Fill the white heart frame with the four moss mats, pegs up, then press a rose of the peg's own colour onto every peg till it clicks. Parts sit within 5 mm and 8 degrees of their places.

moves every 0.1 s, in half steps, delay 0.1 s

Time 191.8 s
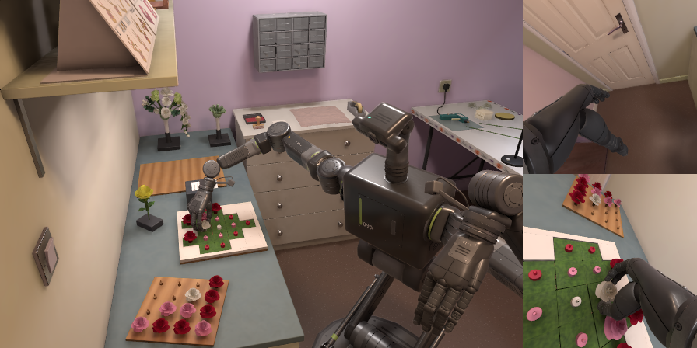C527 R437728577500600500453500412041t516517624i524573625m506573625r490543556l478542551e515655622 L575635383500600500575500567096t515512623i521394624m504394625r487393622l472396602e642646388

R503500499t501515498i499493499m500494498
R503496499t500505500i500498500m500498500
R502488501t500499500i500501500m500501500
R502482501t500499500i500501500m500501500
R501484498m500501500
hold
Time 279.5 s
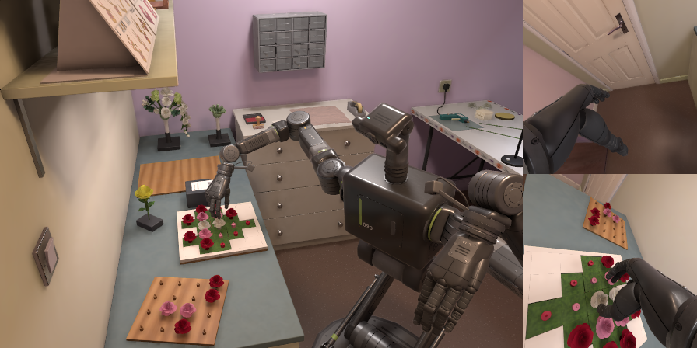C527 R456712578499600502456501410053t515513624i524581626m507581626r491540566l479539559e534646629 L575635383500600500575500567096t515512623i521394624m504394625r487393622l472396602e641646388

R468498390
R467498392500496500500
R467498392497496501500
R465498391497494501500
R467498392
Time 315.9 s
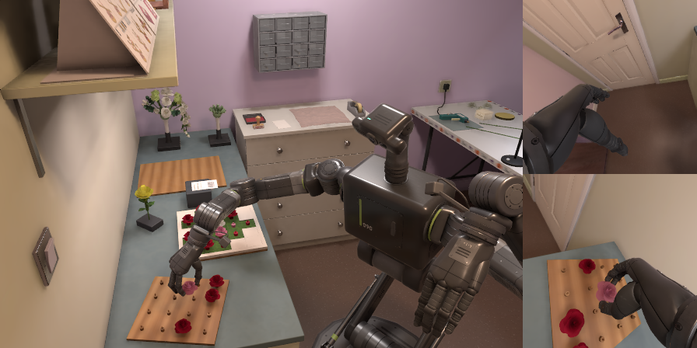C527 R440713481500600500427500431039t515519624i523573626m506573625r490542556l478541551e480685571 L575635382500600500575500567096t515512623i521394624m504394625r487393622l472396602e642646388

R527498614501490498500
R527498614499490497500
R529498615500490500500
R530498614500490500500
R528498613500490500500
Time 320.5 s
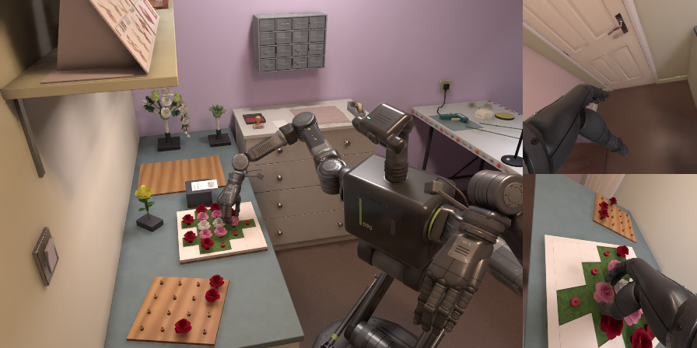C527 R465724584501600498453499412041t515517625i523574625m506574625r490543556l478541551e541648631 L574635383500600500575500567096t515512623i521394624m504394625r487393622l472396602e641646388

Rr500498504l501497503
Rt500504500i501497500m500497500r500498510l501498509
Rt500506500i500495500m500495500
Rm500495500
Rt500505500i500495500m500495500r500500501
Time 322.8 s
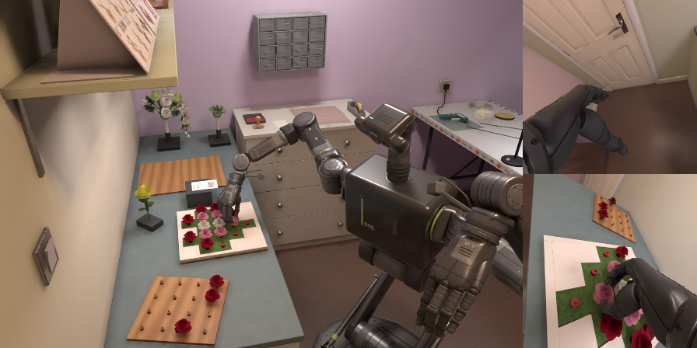C527 R465725583500600498452498412030t514522623i523566624m506568625r490540563l479539557e540649631 L575635382500600500575500567096t515512623i521394624m504394625r487393622l472396602e641646388

R502500501l500501499
R502490501m500495499r500501499
R502490501
Rt501508499
Ri500496499
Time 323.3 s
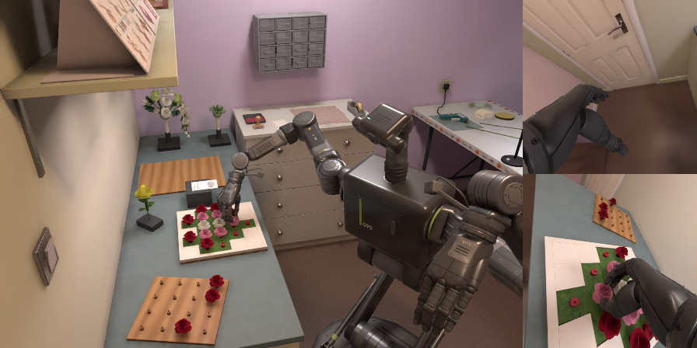C527 R465724584501600498453499412026t514525624i523566625m506567625r490541562l479540556e541648631 L574635383500600500575500567096t515512623i521394624m504394625r487393622l472396602e641646388

hold
hold
R501504498r500500499l500500499
R501508498t500504500i500498500
R501508498t500501500i500499500m500499500
Rt501500500i500501500m500501500r500500501l500500501
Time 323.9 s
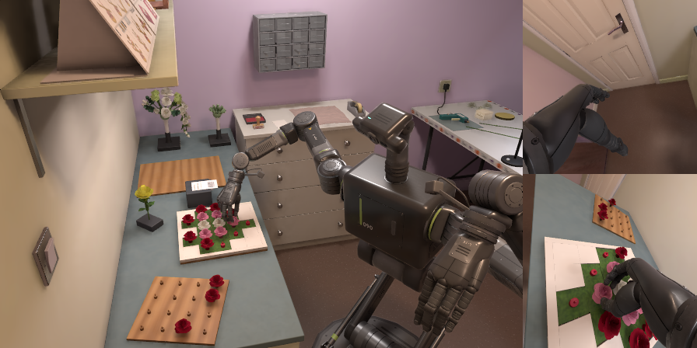C527 R465723584501600498453498412024t514526624i524565625m506566625r490541561l479540555e542648631 L575635383500600500575500567096t515512623i521394624m504394625r487393622l472396602e641646388

Rt500499500i500502500m500502500r500500501
R500506500t500498500i500503500m500503500
Rt500497500i500503500m500503500
Rt501494500i500507500m500507500
Rt501487500i500514500m500512500r500500502l500500501
Rt502486500i500511500l500499502
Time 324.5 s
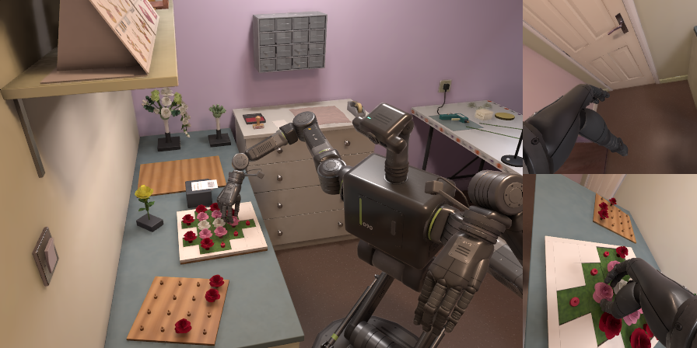C527 R465724584501600498453499412033t514522624i524570625m506571625r490541562l478540556e541648631 L575635383500600500575500567096t515512623i521394624m504394625r487393622l472396602e641646388

Rt501493500l501499503
Rt500499500r500500502
Rt500502501i500500501
R501496498r500499501
R501480498t500501500
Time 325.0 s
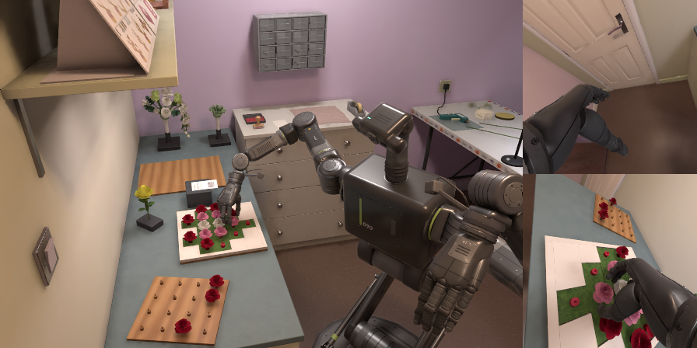C527 R465724584501600498453499412054t515512624i524581625m506581625r490541565l479539559e541648631 L575635383500600500575500567096t515512623i521394624m504394625r487393622l472396602e641646388

R500460496
R494440474500502500500
R488434446500504500500r500500501
R483454414500506500500
R478482393500508500500
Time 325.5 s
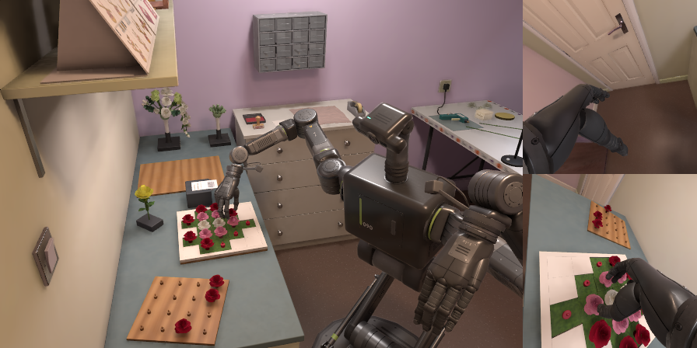C527 R464713577501600498451499413053t515513624i524580626m506581625r491540566l479539560e541645630 L575635383500600500575500567096t515512623i521394624m504394625r487393622l472396602e641646388

R474498379500508500500
R475500378500508500500
R475498378499508502500
R476498380499508502500
R475498382500508500500
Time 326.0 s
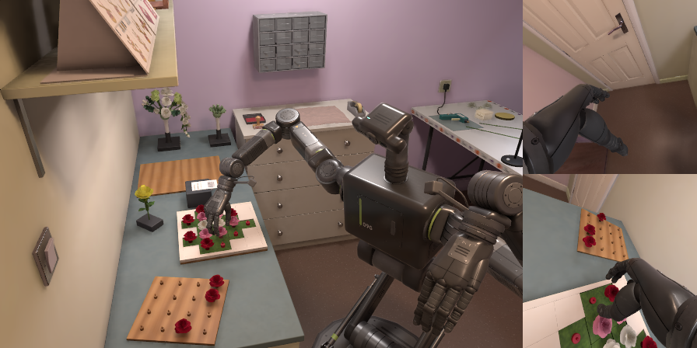C527 R457712548501600499445499416053t515513624i524580626m506581625r491540566l479539560e523641623 L574635382500600500575500567096t515512623i521394624m504394625r487393622l472396602e641646388

R476498380500508500500
R475498382500508500500
R474498384499508502500
R475498382499508502500
R476496380501508503500
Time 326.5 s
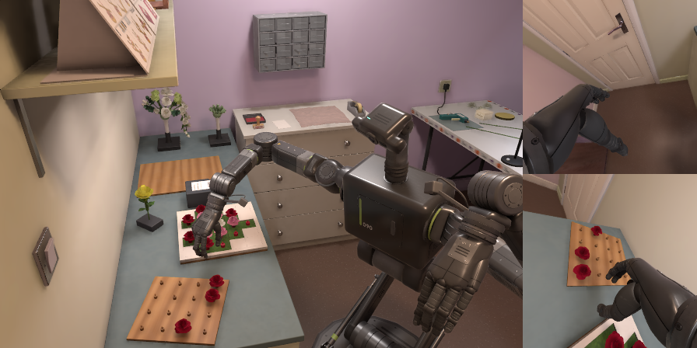C527 R450712518501600499440499420053t515513624i524580626m506581625r491540566l479539560e500660611 L574635382500600500575500567096t515512623i521394624m504394625r487393622l472396602e641646388

R476496379502508501500
R476498379502508501500
R476498380499508502500
R477498381499508502500
R477498381499508502500
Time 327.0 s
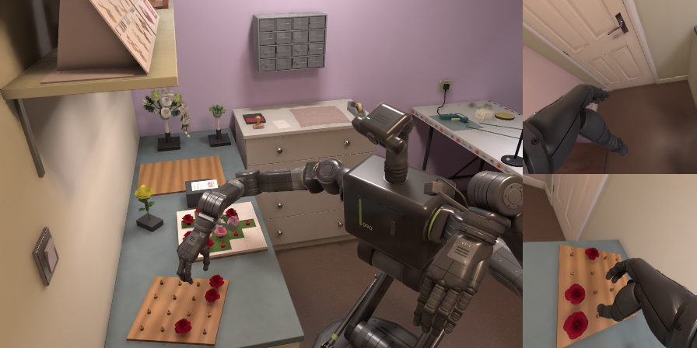C527 R443712488501600499435500424053t515513624i524580626m506581625r491540566l479539560e483683582 L574635382500600500575500567096t515512623i521394624m504394625r487393622l472396602e641646388

R477500381502508501500e477510374
R477506386501506503500
R478514393501506503500
R485532426499504502500
R493542462499504502500
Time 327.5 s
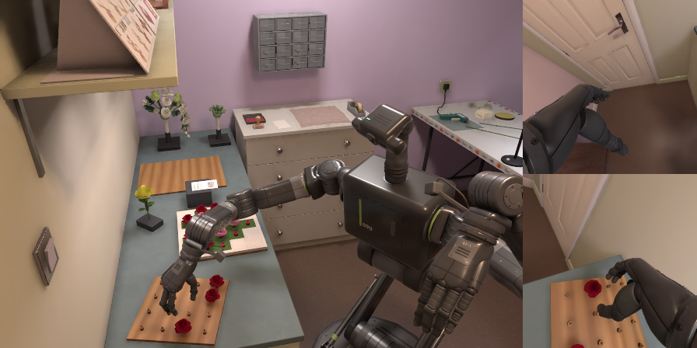C527 R437714459500600501430501429053t515513624i524580626m506581625r491540566l479539560e478687551 L574635382500600500575500567096t515512623i521394624m504394625r487393622l472396602e641646388

R498534492
hold
hold
hold
hold
hold
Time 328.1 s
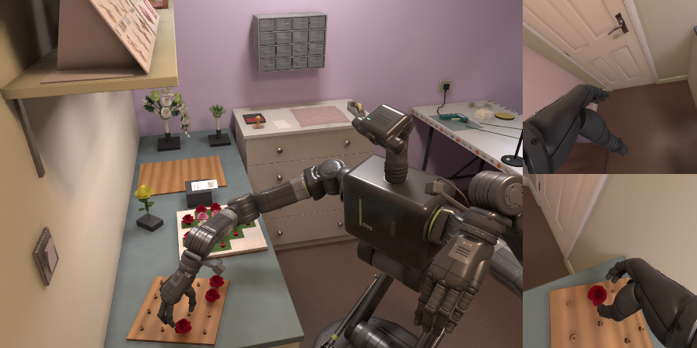C527 R436719457500600500429500430053t515513624i524580626m506581625r491540566l479539560e479689546 L575635382500600500575500567096t515512623i521394624m504394625r487393622l472396602e641646388

hold
R501498503
R500498504
hold
R501498503
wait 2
R502512501
R504528500
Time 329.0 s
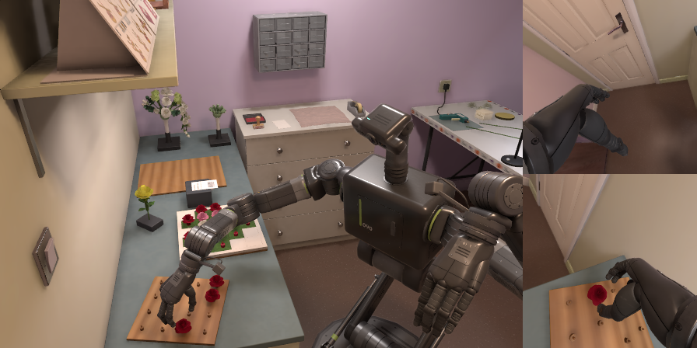C527 R436720457500600500429500430053t515513624i524580626m506581625r491540566l479539560e479689547 L574635382500600500575500567096t515512623i521394624m504394625r487393622l472396602e641646388

R504540500
R504538502
R502532501498500499500
R502522501
hold
